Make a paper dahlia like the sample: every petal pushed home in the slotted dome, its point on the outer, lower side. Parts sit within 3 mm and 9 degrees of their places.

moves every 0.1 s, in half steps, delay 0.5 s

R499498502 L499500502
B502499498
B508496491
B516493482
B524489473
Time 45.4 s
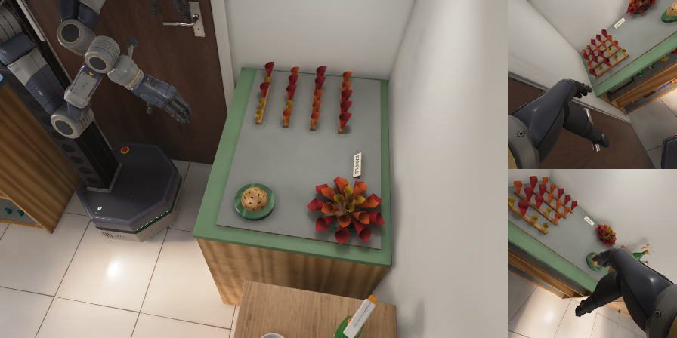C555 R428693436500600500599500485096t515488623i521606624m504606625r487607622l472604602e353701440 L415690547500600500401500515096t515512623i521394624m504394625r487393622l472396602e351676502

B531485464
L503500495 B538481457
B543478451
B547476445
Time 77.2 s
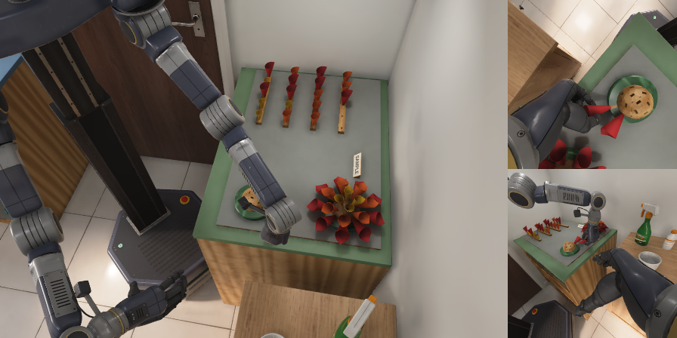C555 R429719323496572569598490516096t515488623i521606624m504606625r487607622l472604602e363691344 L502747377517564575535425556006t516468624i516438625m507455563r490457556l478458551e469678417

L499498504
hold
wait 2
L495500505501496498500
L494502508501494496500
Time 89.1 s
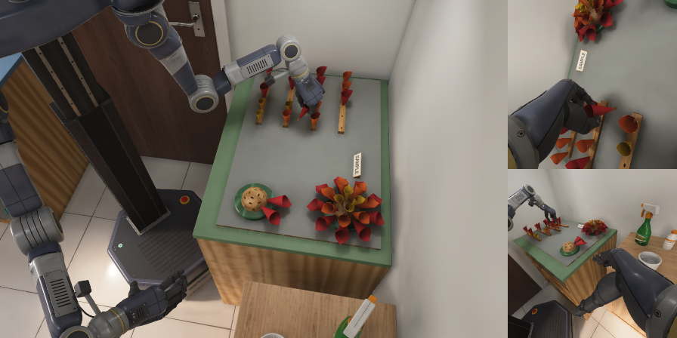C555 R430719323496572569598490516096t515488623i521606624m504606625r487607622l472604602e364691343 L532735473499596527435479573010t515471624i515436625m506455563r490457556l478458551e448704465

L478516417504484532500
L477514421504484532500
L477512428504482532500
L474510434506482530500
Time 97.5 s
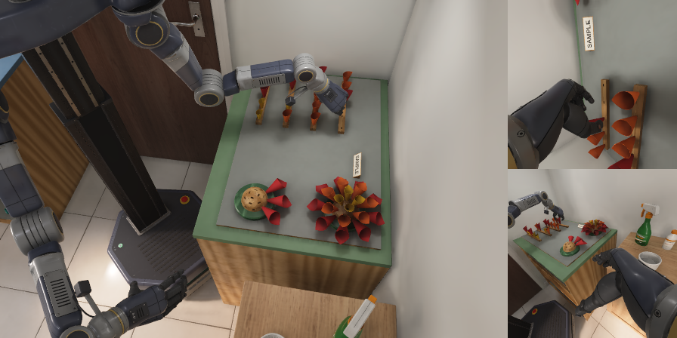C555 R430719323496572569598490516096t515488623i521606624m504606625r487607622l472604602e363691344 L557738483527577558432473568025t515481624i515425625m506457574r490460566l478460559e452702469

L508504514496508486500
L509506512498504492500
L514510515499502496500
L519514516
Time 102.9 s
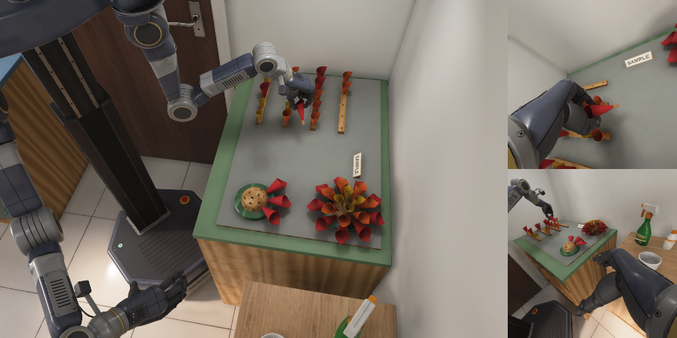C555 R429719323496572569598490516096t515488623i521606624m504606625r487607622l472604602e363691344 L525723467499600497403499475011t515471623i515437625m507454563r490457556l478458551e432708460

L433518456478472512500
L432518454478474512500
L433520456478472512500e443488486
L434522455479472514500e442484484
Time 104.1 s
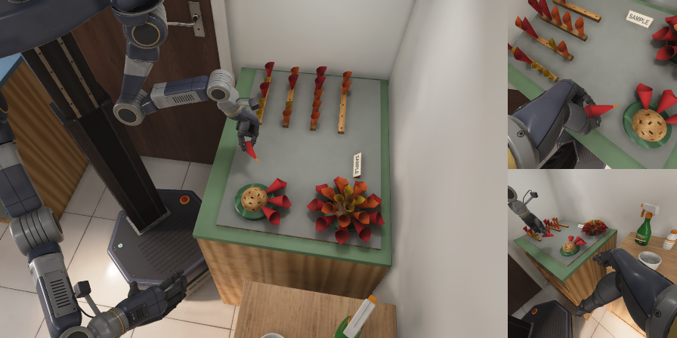C555 R429719323496572569598490516096t515488623i521606624m504606625r487607622l472604602e364691343 L480735433494583444444451433010t516471624i515437625m507455563r490457556l478458551e392701452

L466524465484474510500e469472469
L472522470486478510500e477474469
L479518475487482507500e483478474
L484514479491488504500
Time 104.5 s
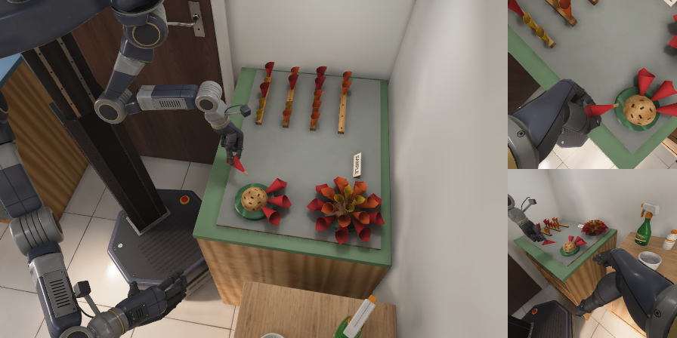C555 R429719323496572569598490516096t515488623i521606624m504606625r487607622l472604602e364691343 L471740425499575433462438431010t516471623i515437625m507455563r490457556l478458551e384697450

L492510486495492503500
L502506491497496503500
L507504496
L508504498t499493498i501508498
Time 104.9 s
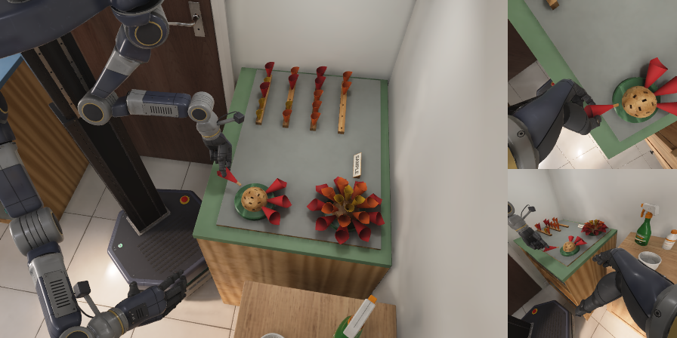C555 R429719323496572569598490516096t515488623i521606624m504606625r487607622l472604602e364691343 L464744417507567426480428434010t516471623i515437625m507455563r490457556l478458551e377690442

L504502499
hold
hold
hold
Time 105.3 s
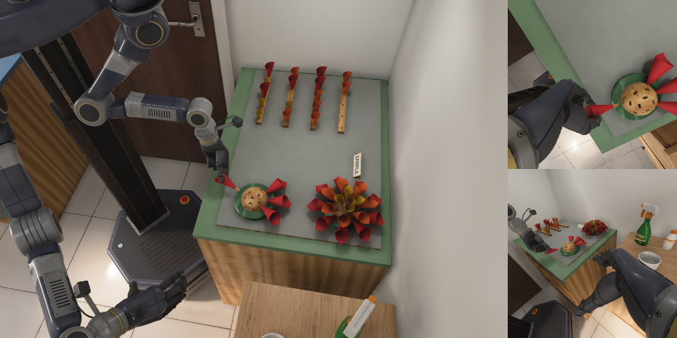C555 R429719323496572569598490516096t515488623i521606624m504606625r487607622l472604602e364691343 L464747413509564424485425436010t516471623i515437625m507455563r490457556l478458551e376689440

hold
Lt502493499
L501500502
hold
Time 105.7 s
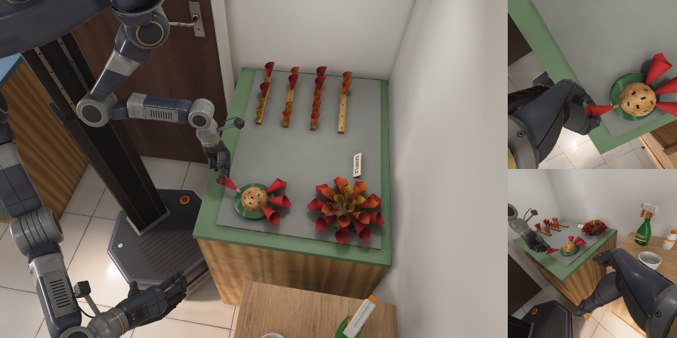C555 R429719323496572569598490516096t515488623i521606624m504606625r487607622l472604602e364691343 L464747413509564424485425436010t514471623i515437625m507455563r490457556l478458551e377689440

hold
hold
hold
L501500504
hold
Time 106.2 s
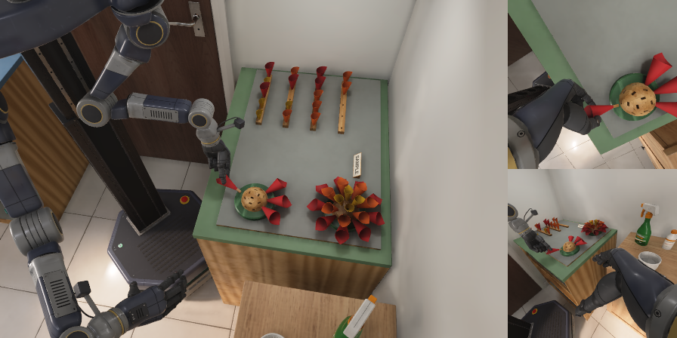C555 R429719323496572569598490516096t515488623i521606624m504606625r487607622l472604602e364691343 L464747413509564424485425436010t515471624i515437625m507455563r490457556l478458551e377689440

hold
L503502503498498501500
L505502505496498499500
L507504504496500499500
L505504505496500501500
L505502503
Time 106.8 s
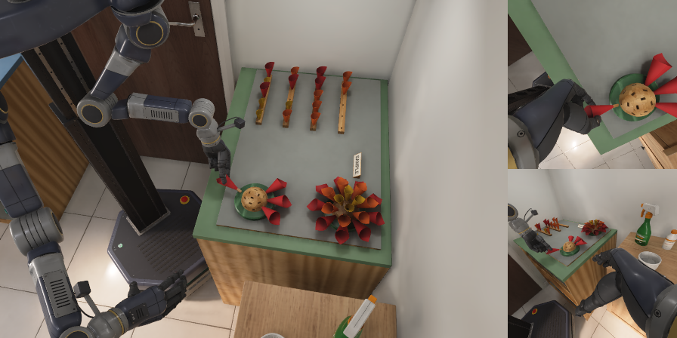C555 R429719323496572569598490516096t515488623i521606624m504606625r487607622l472604602e364691343 L465747413509564424485425436010t515471624i515437625m507455563r490457556l478458551e377689440

L504502499
L504502499
L504500499
hold
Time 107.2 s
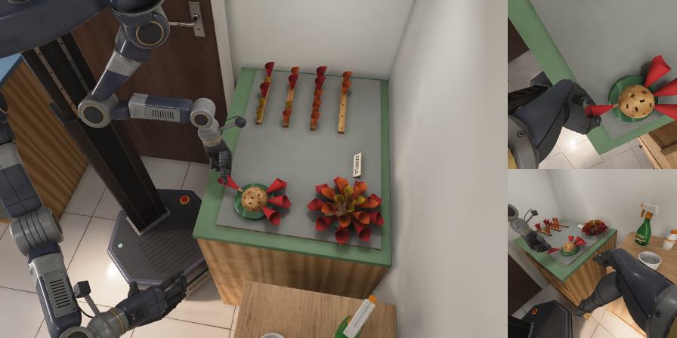C555 R429719323496572569598490516096t515488623i521606624m504606625r487607622l472604602e364691343 L466748413510562422486424437010t515471624i515437625m507455563r490457556l478458551e378690440

hold
hold
hold
L500498500
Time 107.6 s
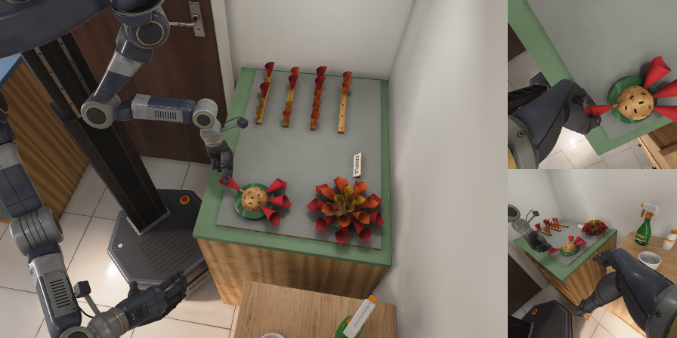C555 R429719323496572569598490516096t515488623i521606624m504606625r487607622l472604602e364691343 L467748413509562422486423438010t515471624i515437625m507455563r490457556l478458551e379691440

L501498498498500501500
L506500498
L508502498
L507504496t500492498
L507504496
L508502498
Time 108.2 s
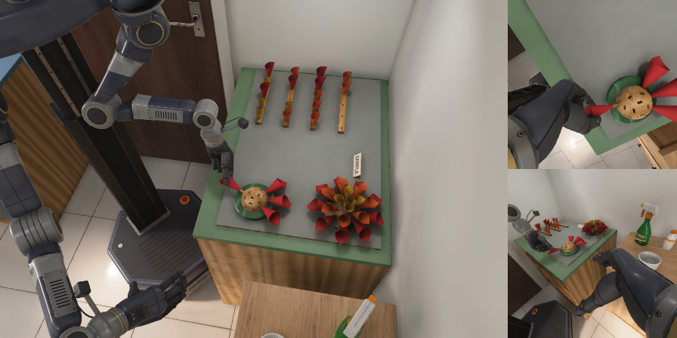C555 R429719323496572569598490516096t515488623i521606624m504606625r487607622l472604602e364691343 L467748412509561422486423438010t515471624i515437625m507455563r490457556l478458551e379692440

L506500498
L502500499
L500500500
hold
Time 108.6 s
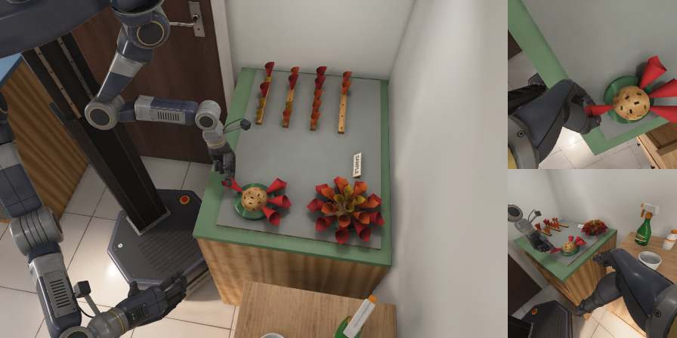C555 R429719323496572569598490516096t515488623i521606624m504606625r487607622l472604602e364691343 L469749411509561421486423438010t515471624i515437625m507455563r490457556l478458551e381693440

hold
Lt501494499i501506499
Lt500498500i500502500
Lt500501500i500499500
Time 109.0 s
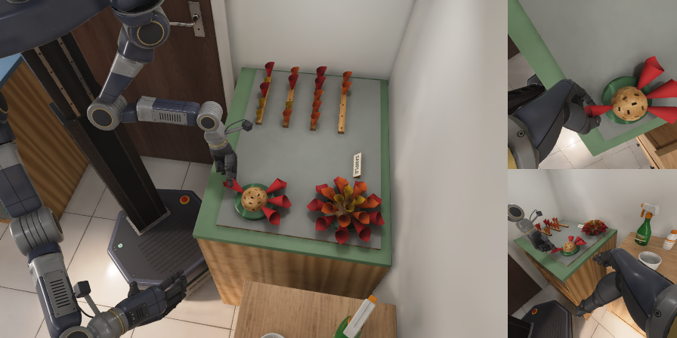C555 R429719323496572569598490516096t515488623i521606624m504606625r487607622l472604602e364691343 L470749411509561421486423438009t515471624i515437625m507455563r490457556l478458551e382694441

Lt500502500i500498500
Lt500504500i500497500
L501500502t500504500i500496500
Lt501508500i500491500m500502504r500502504l500502504
Lm500502507l500501503
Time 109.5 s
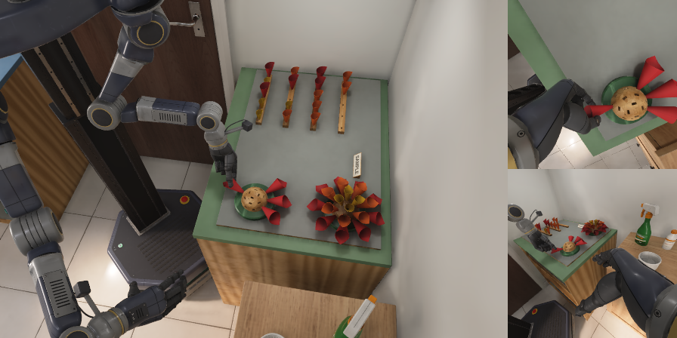C555 R429719323496572569598490516096t515488623i521606624m504606625r487607622l472604602e364691343 L470749411509561421486423438010t514471624i515436626m507455563r490457556l478458551e382694441

Lt501505500i500494500m500501508r500502507l501502506
Lm500500506r500500504l501500503
Lm499500505r500500504l500500503
Lr500500502l500500502
